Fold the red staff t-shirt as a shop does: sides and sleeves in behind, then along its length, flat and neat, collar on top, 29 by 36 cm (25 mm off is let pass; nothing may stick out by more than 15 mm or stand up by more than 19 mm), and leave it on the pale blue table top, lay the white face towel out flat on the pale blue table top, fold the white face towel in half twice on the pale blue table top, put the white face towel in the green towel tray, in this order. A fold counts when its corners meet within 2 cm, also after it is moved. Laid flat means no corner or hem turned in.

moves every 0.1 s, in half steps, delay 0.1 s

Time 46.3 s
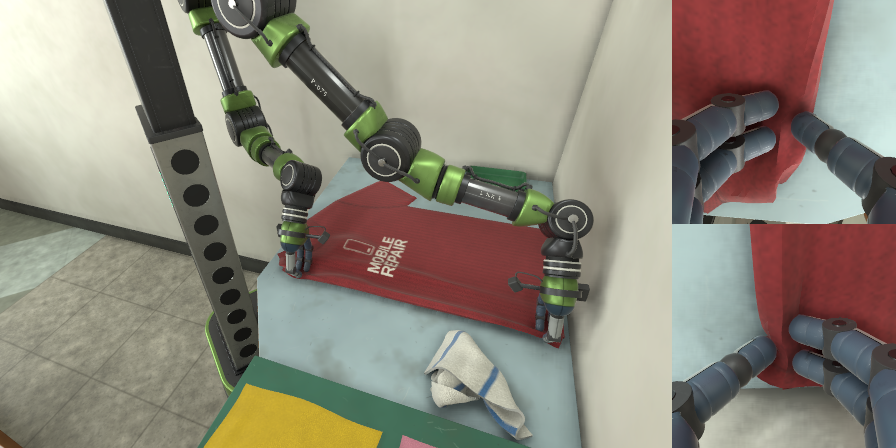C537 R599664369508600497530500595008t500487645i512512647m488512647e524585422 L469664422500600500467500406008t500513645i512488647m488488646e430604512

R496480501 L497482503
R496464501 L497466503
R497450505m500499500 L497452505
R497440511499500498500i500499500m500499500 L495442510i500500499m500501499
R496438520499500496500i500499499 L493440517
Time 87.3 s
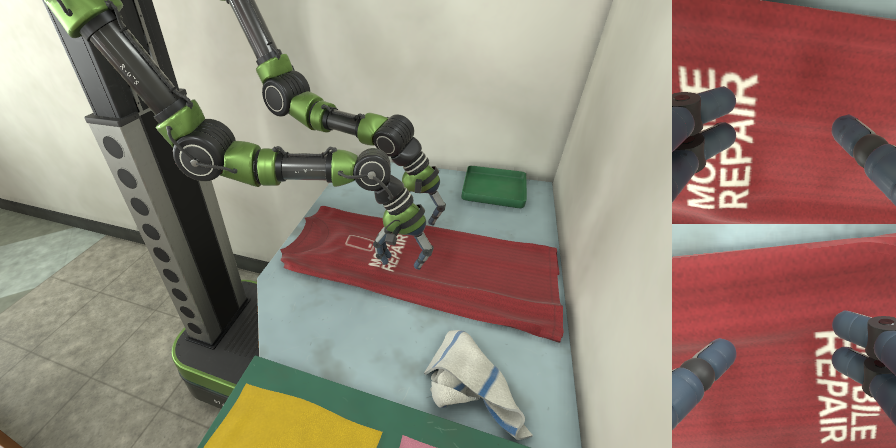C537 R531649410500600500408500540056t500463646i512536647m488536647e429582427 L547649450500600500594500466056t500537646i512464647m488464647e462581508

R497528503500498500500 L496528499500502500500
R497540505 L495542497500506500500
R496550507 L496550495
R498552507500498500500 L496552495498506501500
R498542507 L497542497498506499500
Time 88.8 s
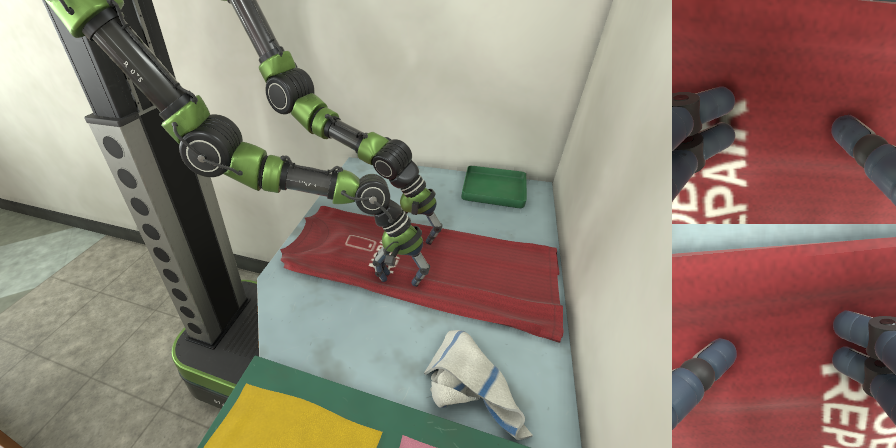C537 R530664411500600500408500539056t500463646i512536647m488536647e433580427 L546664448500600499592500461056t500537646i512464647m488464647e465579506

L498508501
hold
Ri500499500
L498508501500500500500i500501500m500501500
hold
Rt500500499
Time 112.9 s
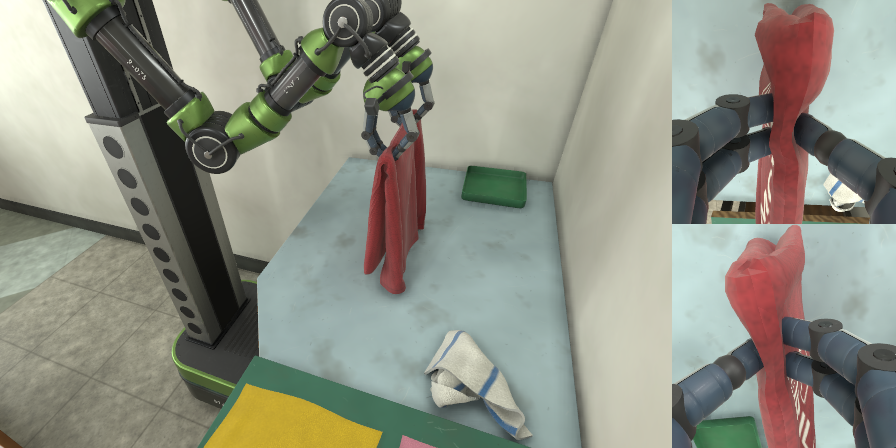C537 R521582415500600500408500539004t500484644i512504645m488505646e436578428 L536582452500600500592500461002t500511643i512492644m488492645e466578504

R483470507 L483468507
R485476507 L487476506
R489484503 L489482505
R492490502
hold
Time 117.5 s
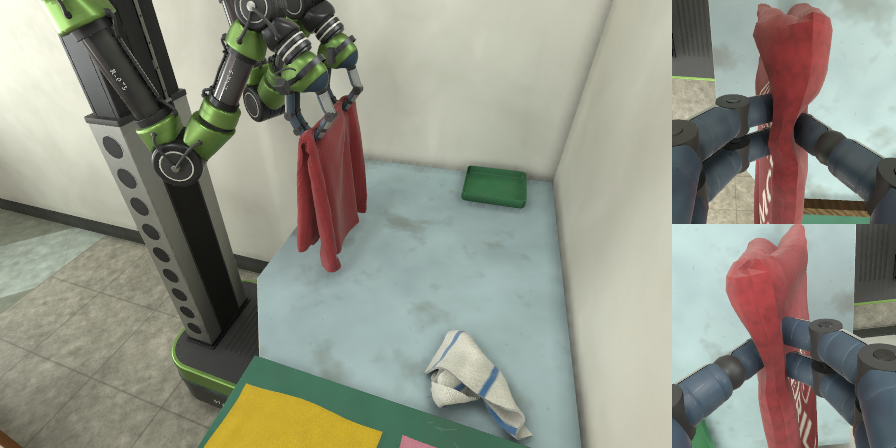C537 R484577430500600500408500539004t500484644i512504645m488505646e413588433 L499577467500600499592500461002t500511643i512492644m488492645e446588516

hold
hold
hold
hold
R499498502
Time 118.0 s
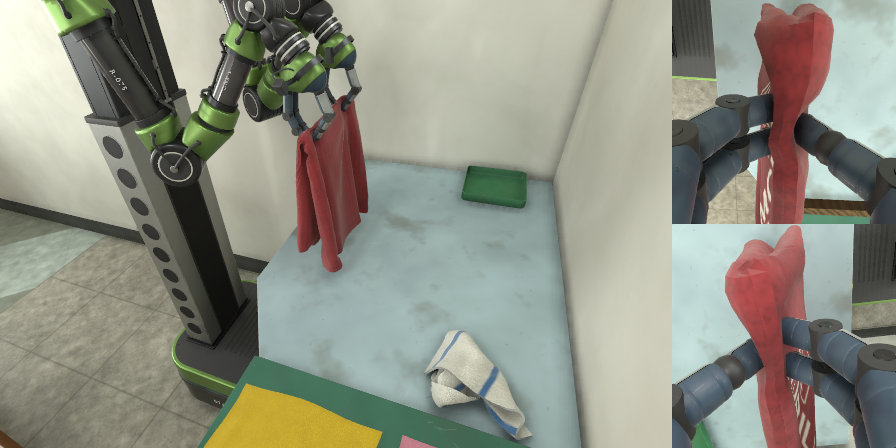C537 R483577430500600500408500539004t500484644i512504645m488505646e412588433 L499577467500600500592500461002t500511643i512492644m488492645e446588516

B498497500
B491488500
R496498499 B481476500
B472465500
B466457500
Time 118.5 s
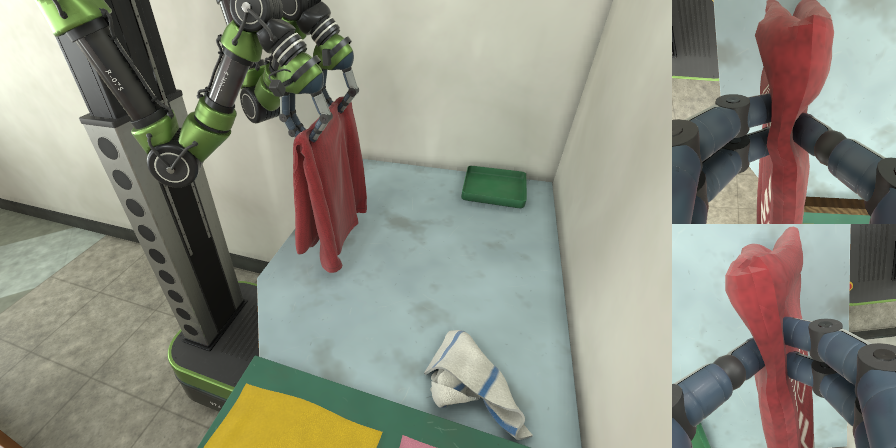C537 R480578428499600499408499539004t500484644i512504645m488505646e407588430 L496578466499600499592500461002t500511643i512492644m488492645e441588513

B463454500
B464455500
B469461500
B477471500
L511502509 B486483500
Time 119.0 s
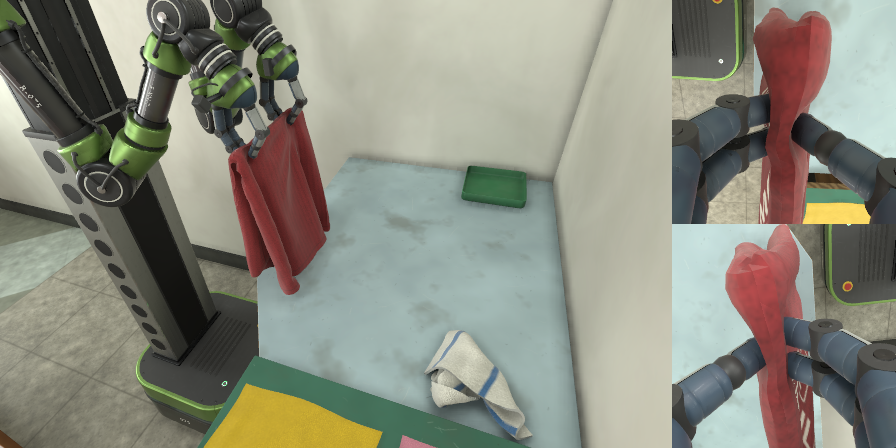C537 R452577412500600500408500539004t500484644i512504645m488505646e382588416 L467577449500600500592500461002t500511643i512492644m488492645e416588498

hold
hold
hold
hold
hold
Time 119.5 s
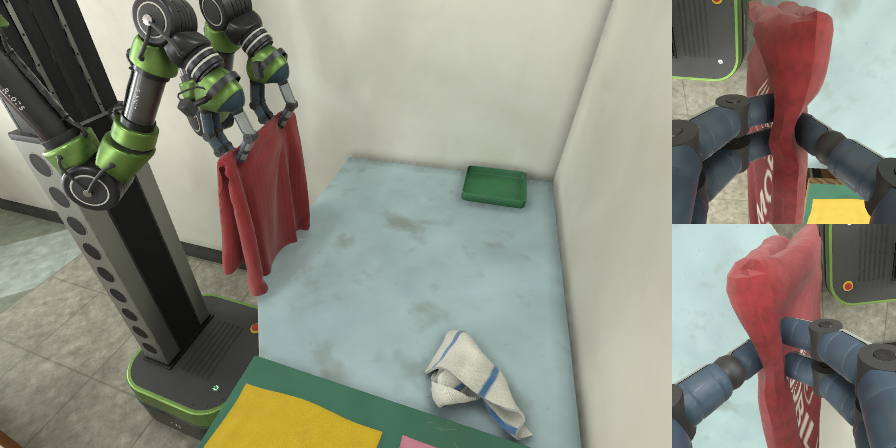C537 R449578410499600500408499539004t500484644i512504645m488505646e378588413 L465578448500600499592500461002t500511643i512492644m488492645e411588496

hold
hold
hold
hold
hold
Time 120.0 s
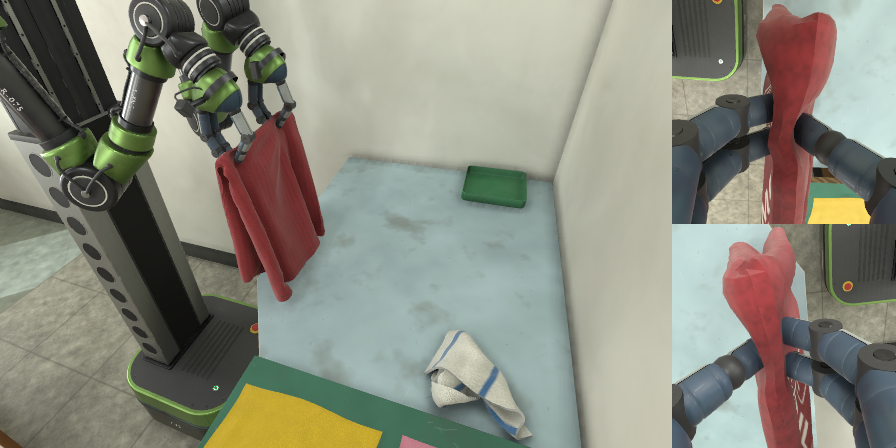C537 R448577409500600500408500539004t500484644i512504645m488505646e377588413 L463577447500600500592500461002t500511643i512492644m488492645e411588496

hold
hold
hold
hold
hold
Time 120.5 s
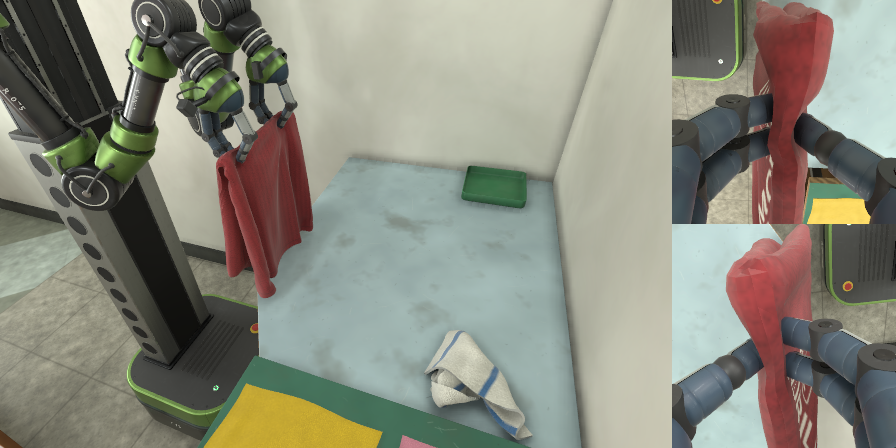C537 R448577410500600500408500539004t500484644i512504645m488505646e378588413 L464577447500600500592500461002t500511643i512492644m488492645e411588496

hold
hold
hold
hold
hold
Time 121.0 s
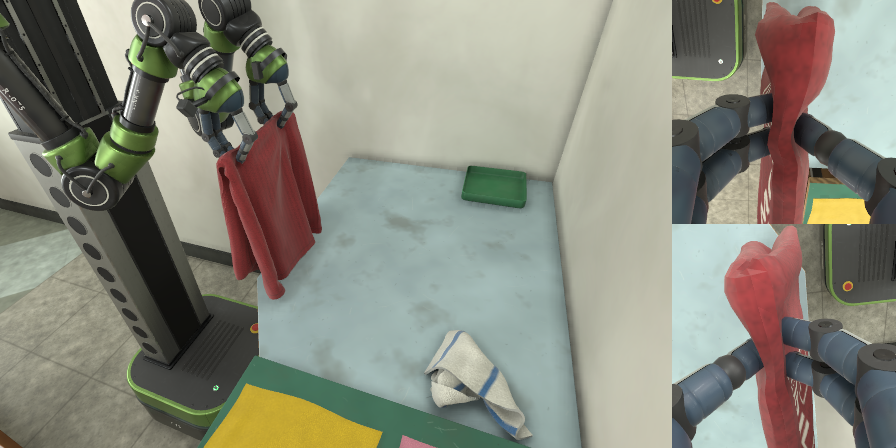C537 R448577410499600500408500539004t500484644i512504645m488505646e378588413 L464577447500600500592500461002t500511643i512492644m488492645e411588496

hold
hold
hold
hold
hold
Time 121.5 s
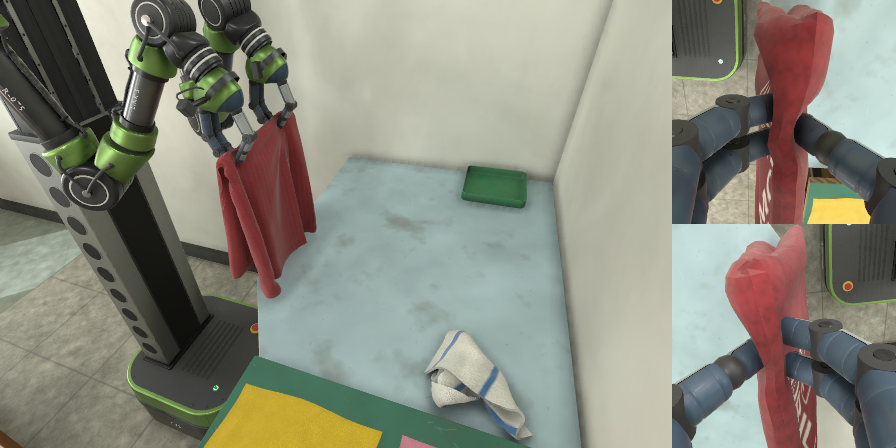C537 R448577410500600500408500539004t500484644i512504645m488505646e378588413 L464577447500600500592500461002t500511643i512492644m488492645e411588496

hold
hold
hold
hold
hold
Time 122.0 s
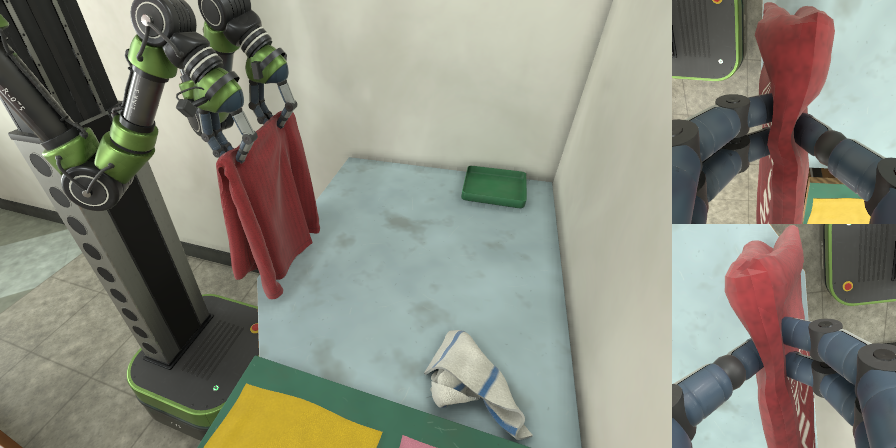C537 R448577410500600500408500539004t500484644i512504645m488505646e378588413 L464577447500600500592500461002t500511643i512492644m488492645e411588496

hold
hold
hold
hold
hold
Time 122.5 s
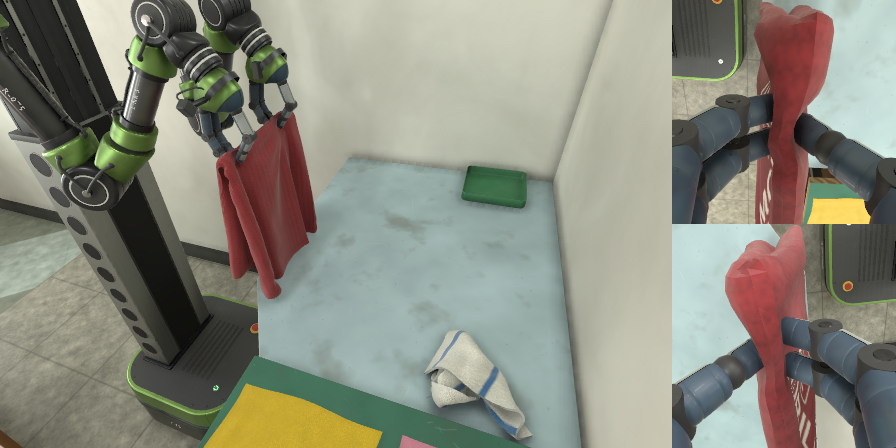C537 R448577410500600500408500539004t500484644i512504645m488505646e378588413 L464577447500600500592500461002t500511643i512492644m488492645e411588496

hold
hold
hold
hold
hold
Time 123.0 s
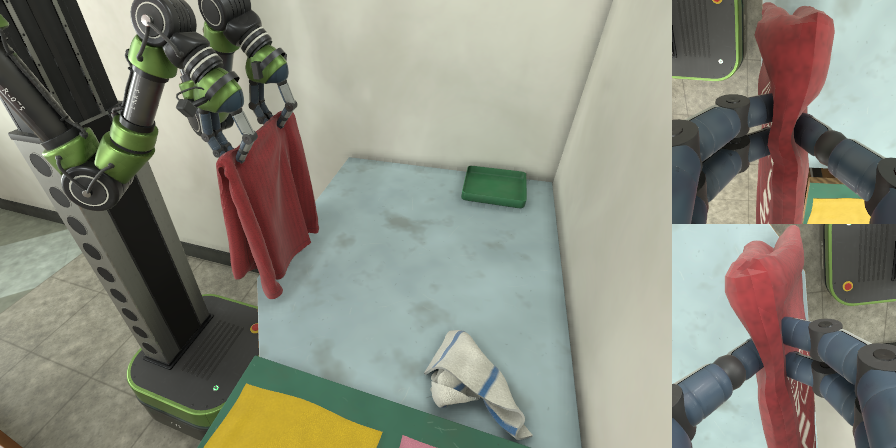C537 R448577410500600500408500539004t500484644i512504645m488505646e378588413 L464577447500600500592500461002t500511643i512492644m488492645e411588496

hold
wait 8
B499502500
B496509500
B493520500
B489532499
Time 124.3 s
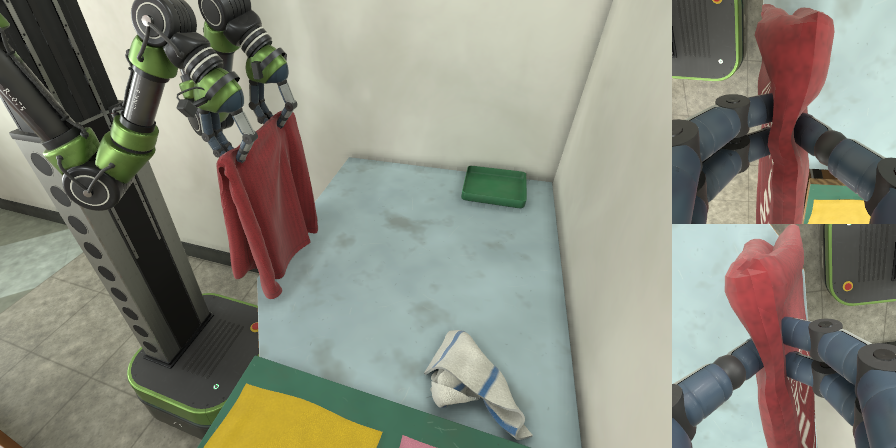C537 R448578411500600500408499539004t500484644i512504645m488505646e378588414 L464577449500600500592500461002t500511643i512492644m488492645e411588497

B485542499
B481550499
B479556500
B478561500
B477563499
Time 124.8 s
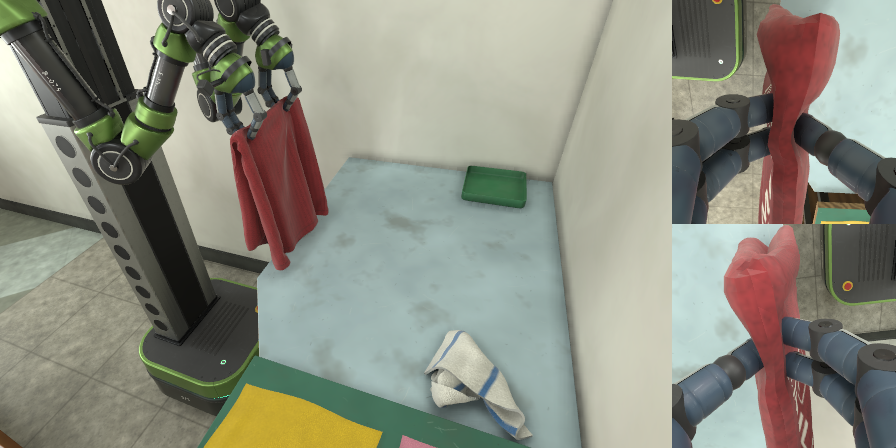C537 R449577439500600500408500539004t500484644i512504645m488505646e378588438 L464577476500600499592500461002t500511643i512492644m488492645e411588521

B477564499
B477563499
B478561499
B479556499
B482550500
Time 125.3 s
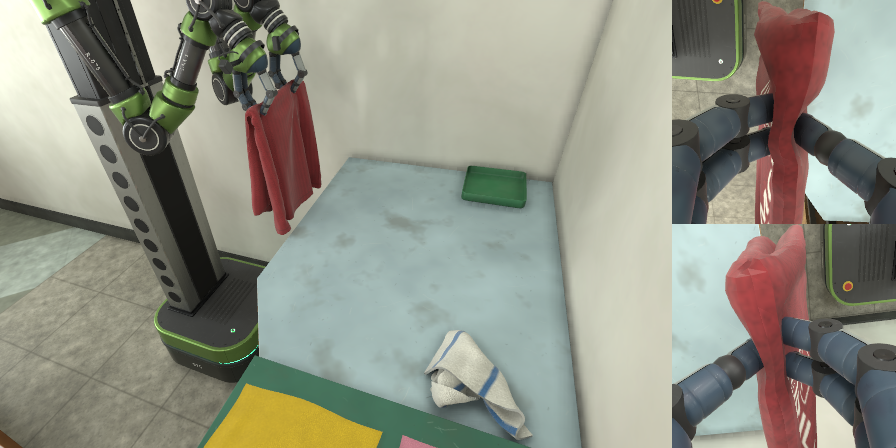C537 R450577473500600500408500540004t500484644i512504645m488505646e379588473 L466577511500600499592500461002t500511643i512492644m488492645e413588556

B485541500
B489532500
B492521500
B496511500
hold
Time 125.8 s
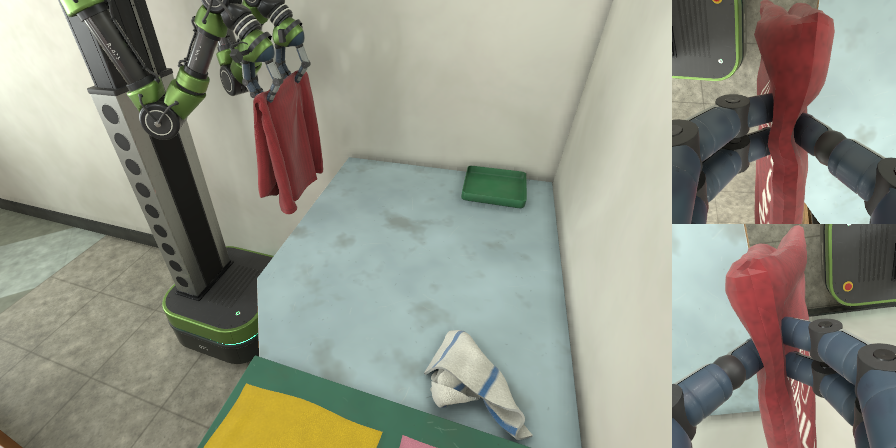C537 R451577493499600500408500540004t500484644i512504645m488505646e380588495 L466577530500600499592500461002t500511643i512492644m488492645e414588577

hold
hold
R497498503
hold
hold
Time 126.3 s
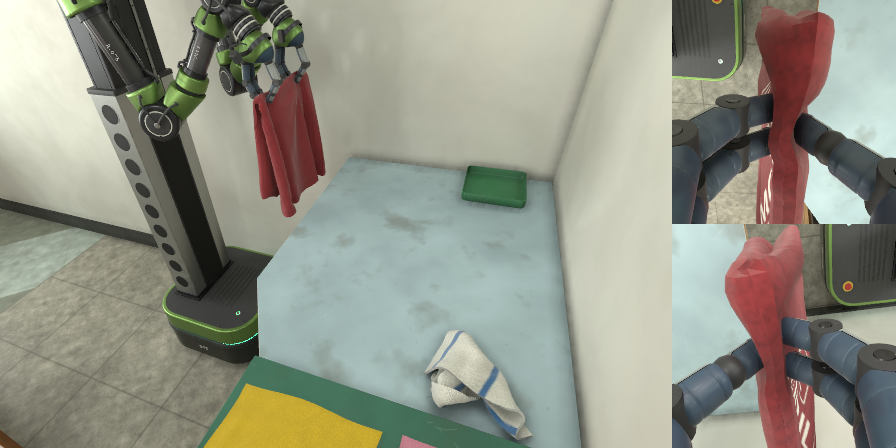C537 R450578491500600500408500539004t500484644i512504645m488505646e380588496 L466577529500600500592500461002t500511643i512492644m488492645e413588578

hold
hold
hold
hold
hold
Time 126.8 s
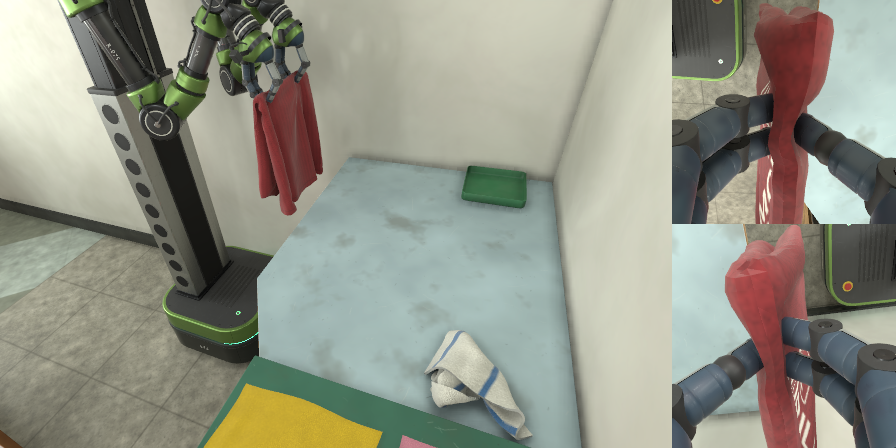C537 R450577492500600500408500539004t500484644i512504645m488505646e380588496 L466577529500600500592500461002t500511643i512492644m488492645e413588578

hold
R497506503e500506500 L497506503e500506500
R496516501e500518500 L496516501e500518500
R498530501e502532499 L498530501e502532499
R498544501e502544499 L498544501e502544499
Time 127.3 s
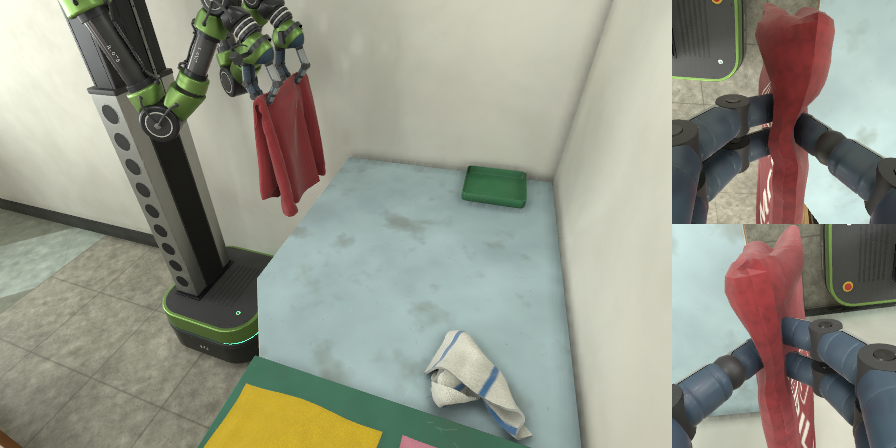C537 R450579492500600500408500539004t500484644i512504645m488505646e379589496 L466579530500600500592500461002t500511643i512492644m488492645e413589578

R498556501e498552499 L498556501e499552502
R498564501e491556498 L498564501e493556506
R498560501e494556500 L498560501e495556506
R498556501e498554499 L498556501e499554502
R498552501e500554500 L498552501e502554499
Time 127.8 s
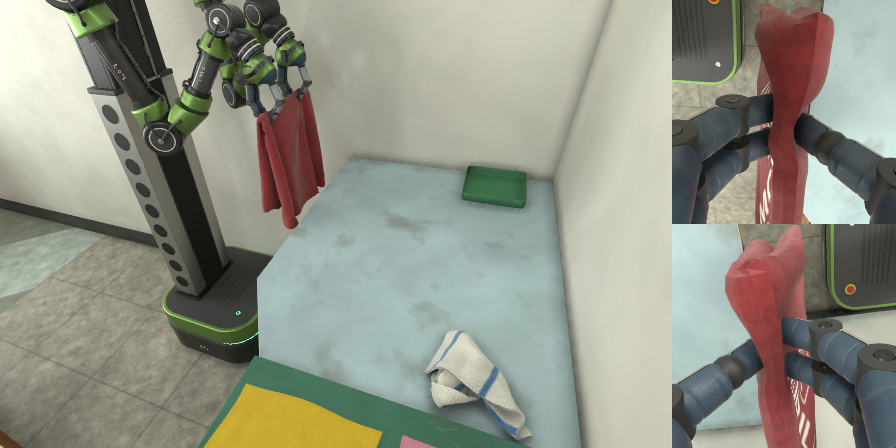C537 R450591492499600500408499539004t500484644i512504645m488505646e378599496 L466591530500600500592500461002t500511643i512492644m488492645e412599579

R498554501e500554500 L498552501e502554499
R498554501e500554500 L498554501e500554500
R499552502e502554499 L498550501e502554499
R499550502e502554499 L498550501e502554499
R499550502e502552499 L498550501e502552499
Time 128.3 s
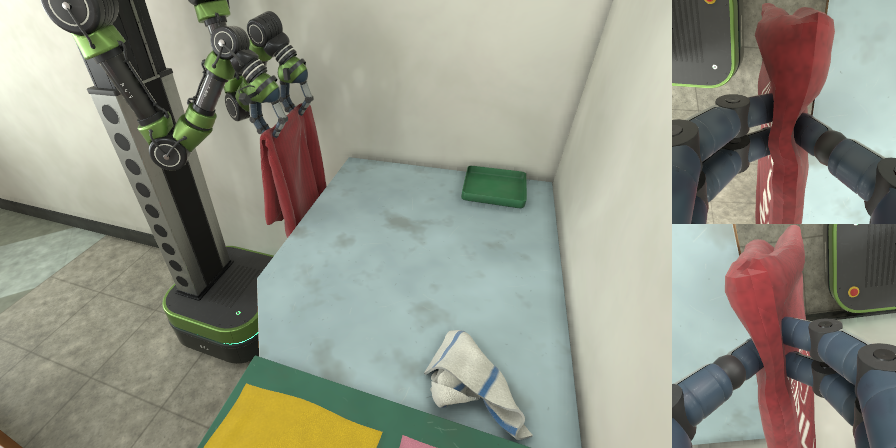C537 R450603492500600500408500539004t500484644i512504645m488505646e378611496 L466603529500600500592500461002t500511643i512492644m488492645e412610579

R498548501e502552499 L499550502e502552499
R498548501e504552499 L499548502e502552499
R498550501e502552499 L498550501e502552499
R498552501e500552500 L498550501e502552499
R498550501e502552499 L498550501e501552498
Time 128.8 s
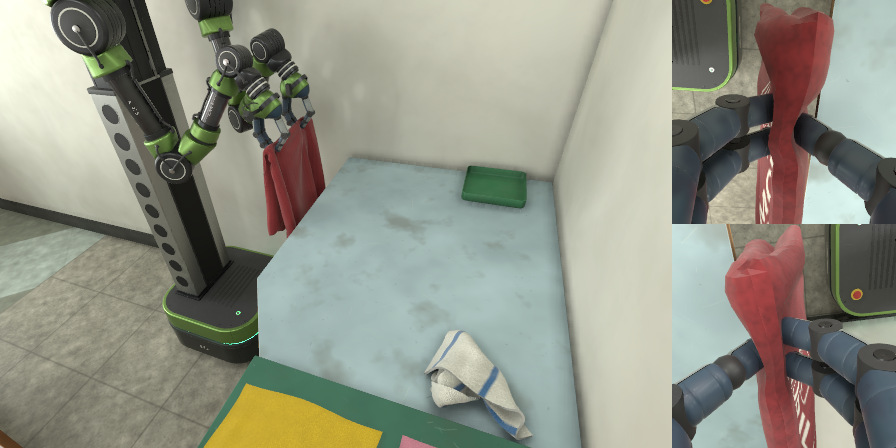C537 R450614492500600500408500539004t500484644i512504645m488505646e378622496 L466613530500600500592500461002t500511643i512492644m488492645e412621579

R496550501e502552499 L496550501e502552499
R498548501e504552501 L496548501e503552497
R498540501e511550501 L498540501e508550491
R498528501e513540500 L498528501e510540491
R498514501
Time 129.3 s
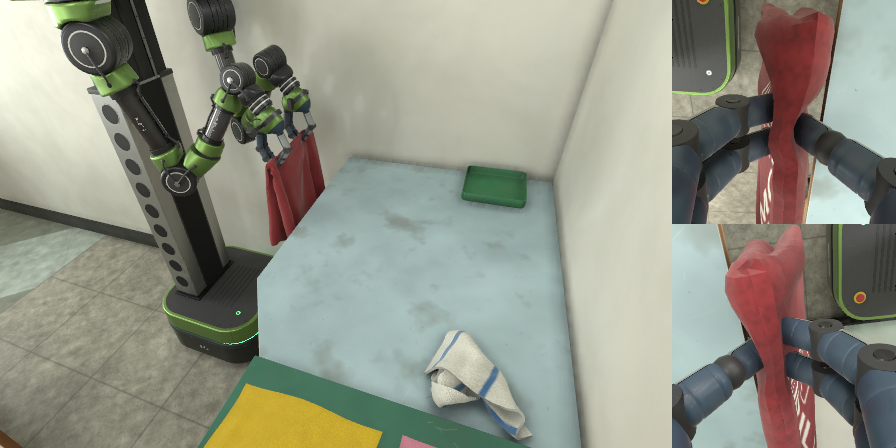C537 R450624492500600500408500539004t500484644i512504645m488505646e378633496 L466623530500600500592500461002t500511643i512492644m488492645e413632579

hold
hold
hold
hold
hold
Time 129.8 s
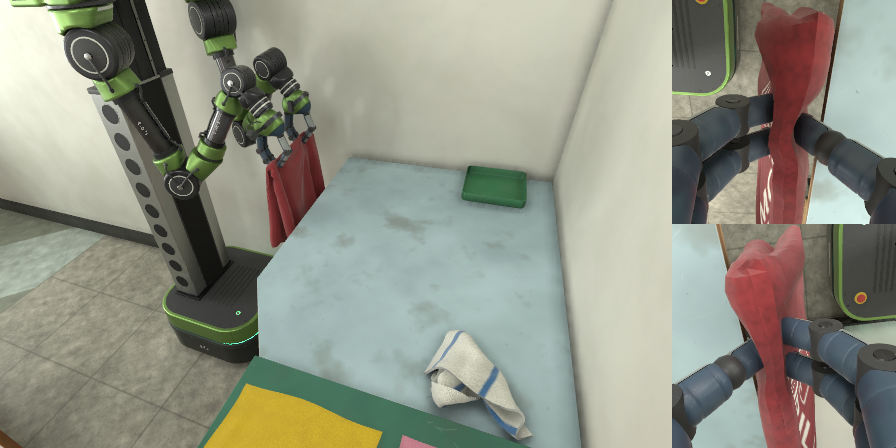C537 R450625492500600500408500540004t500484644i512504645m488505646e380635496 L466625530500600500592500461002t500511643i512492644m488492645e413635578

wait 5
R500504500 L500504500
R504508499 L504510499
R508518498 L510520497
R513528496 L513528496500498500500
R519538492 L517538493
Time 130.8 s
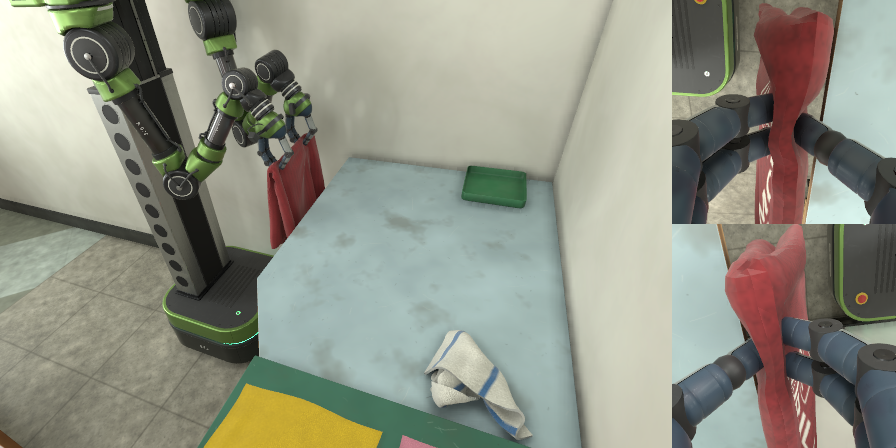C537 R451627492499600500408499539004t500484644i512504645m488505646e379636496 L467627529500600500592500461002t500511643i512492644m488492645e413635579

R522544491499498498500 L520544492
R526546490 L524548491499498498500
R528546489 L530546489
R533540486 L534542488500498500500
R539534484 L539534484500498500500
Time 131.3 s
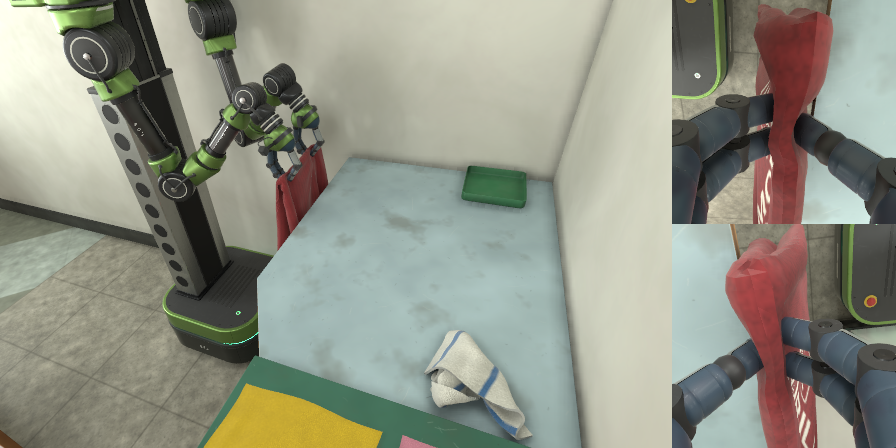C537 R457636490500600500408500539004t500484644i512504645m488505646e375636495 L472636527500600500593500462002t500511643i512492644m488492645e411636582

R545528482 L545528482
R547526482 L547524482
R543522483 L543522485
R537518485 L538518487
R528512489 L528514489
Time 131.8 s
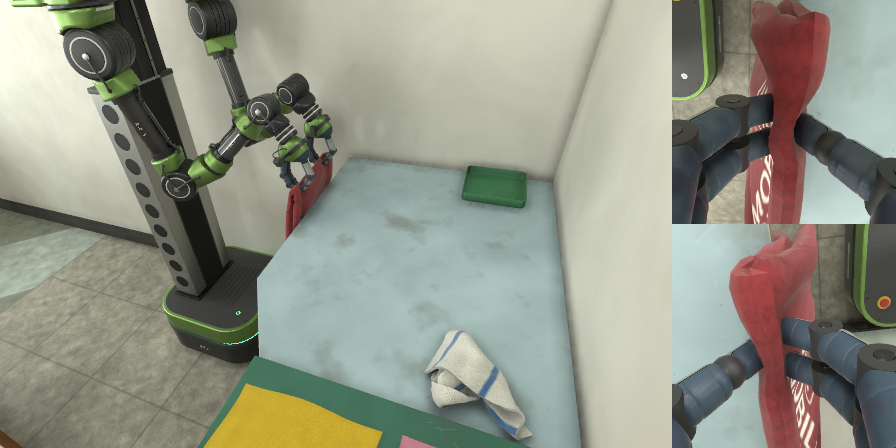C537 R466642486500600500408500539004t500484644i512504645m488505646e379636494 L482642523499600500593501463002t500511643i512492644m488492646e414635580

R519508492 L519508492
R510504497
L504500499
hold
hold
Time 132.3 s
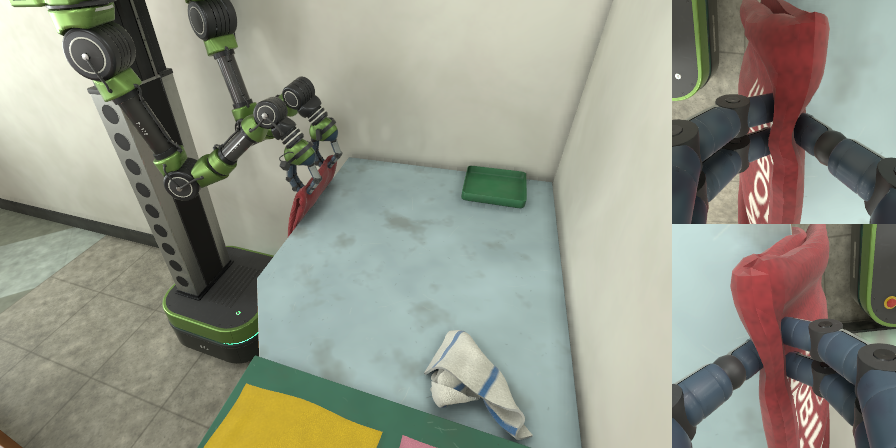C537 R470644484500600500408500539004t500484644i512504645m488505646e381635494 L485644522500600500593500463002t500511643i512492644m488492646e416635579

L498498501
hold
hold
hold
B502500500
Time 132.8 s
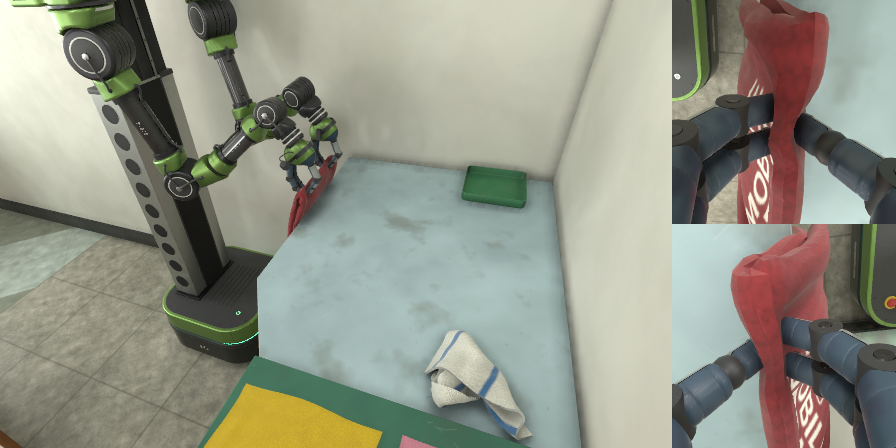C537 R470644484500600500408500539004t500484644i512504645m488505646e381635494 L485644522500600500593500463002t500511643i512492644m488492646e416635579

B509500500
B521500500
B534500500
B544500500
B551500501
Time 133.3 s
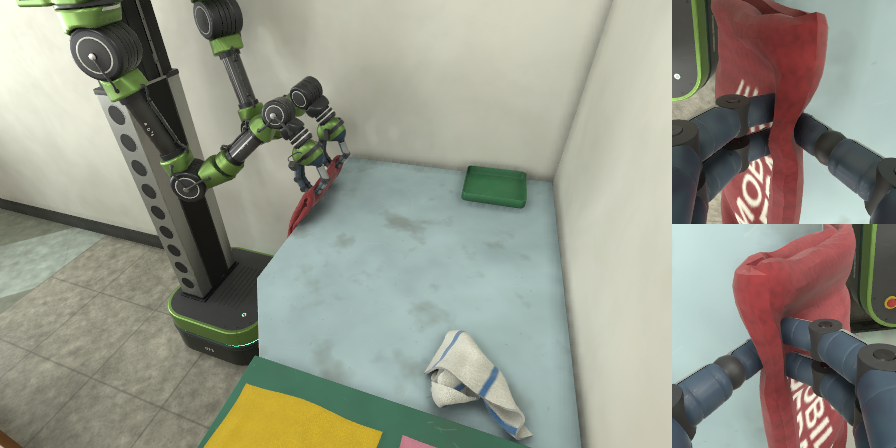C537 R478643481500600500408501539004t500484644i512504645m488505646e388635491 L494644519500600500593500463002t500511643i512492644m488492646e423635576

B554500501
B553500500
B548500500
B541500500
B531500500
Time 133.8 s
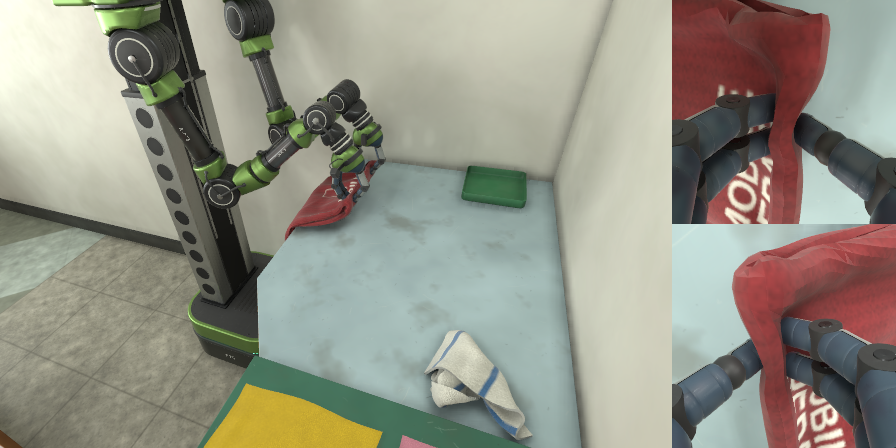C537 R504644471500600500408500539004t500484644i512504645m488505646e413635481 L520644508499600500593501463002t500511643i512492644m488492646e448635566

B519500500
hold
hold
hold
hold
